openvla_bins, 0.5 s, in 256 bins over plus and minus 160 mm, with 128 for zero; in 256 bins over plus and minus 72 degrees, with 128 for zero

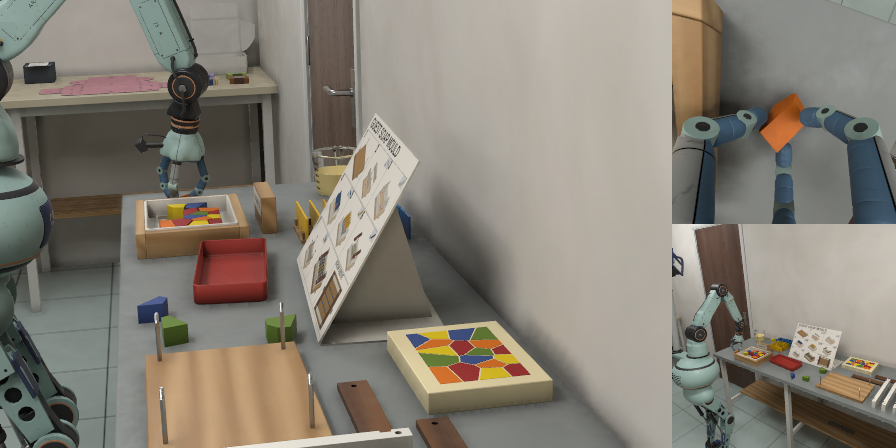R -337 -61 2371, -14 91 38, 14 -36 92, 37, tips 0 -27 146, 22 13 146, -24 14 146. Base. Camera 586, -3 -96 -26

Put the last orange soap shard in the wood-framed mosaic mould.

128 128 128 128 128 128 43 128 132 127 124 126 126 132 125 126 128 128 128
